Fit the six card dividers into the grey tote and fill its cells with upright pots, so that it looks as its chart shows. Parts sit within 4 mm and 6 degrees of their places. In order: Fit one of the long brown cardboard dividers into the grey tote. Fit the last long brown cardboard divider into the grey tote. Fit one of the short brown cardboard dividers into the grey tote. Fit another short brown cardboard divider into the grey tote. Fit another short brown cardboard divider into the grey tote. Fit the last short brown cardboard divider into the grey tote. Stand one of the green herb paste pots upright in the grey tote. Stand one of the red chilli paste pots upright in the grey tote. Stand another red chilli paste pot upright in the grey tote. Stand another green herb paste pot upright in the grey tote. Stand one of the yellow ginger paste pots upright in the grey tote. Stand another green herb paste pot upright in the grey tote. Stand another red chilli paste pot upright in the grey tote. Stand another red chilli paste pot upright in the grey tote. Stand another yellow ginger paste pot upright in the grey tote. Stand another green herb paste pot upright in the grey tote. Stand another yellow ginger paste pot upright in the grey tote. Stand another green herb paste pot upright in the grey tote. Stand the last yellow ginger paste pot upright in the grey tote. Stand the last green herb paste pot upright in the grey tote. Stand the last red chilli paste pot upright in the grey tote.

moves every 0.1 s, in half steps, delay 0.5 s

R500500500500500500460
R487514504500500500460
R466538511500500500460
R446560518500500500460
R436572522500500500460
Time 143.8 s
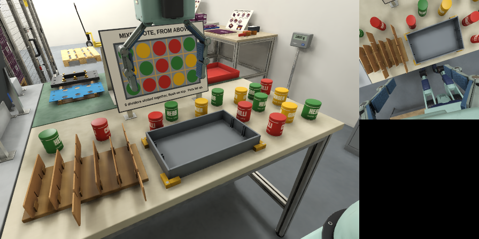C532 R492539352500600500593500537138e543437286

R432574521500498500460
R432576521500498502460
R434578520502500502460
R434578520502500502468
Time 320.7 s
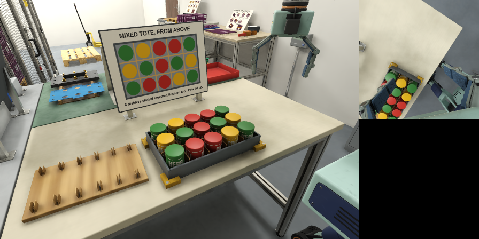C532 R580556405500600500594500465138e592439332

hold
hold
hold
hold
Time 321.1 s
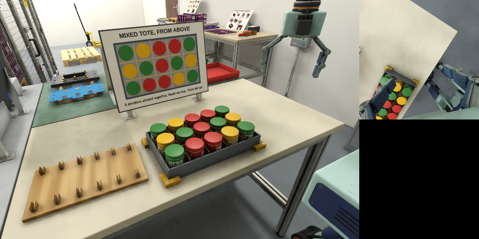C532 R586557405500600500594500465138e593439332

hold
hold
hold
hold
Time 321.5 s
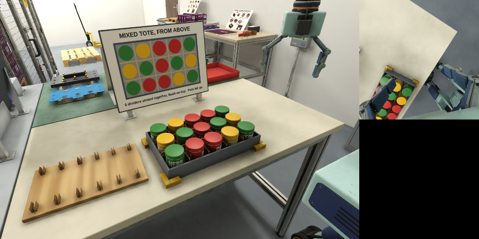C532 R586557405500600499594499465138e593439332

hold
hold
hold
hold
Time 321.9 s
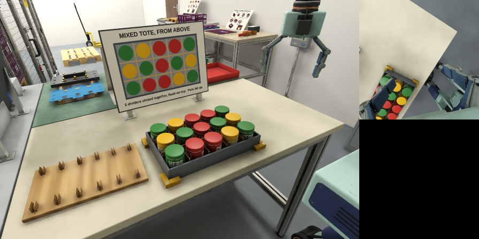C532 R586557405501600499594499465138e593439332

done
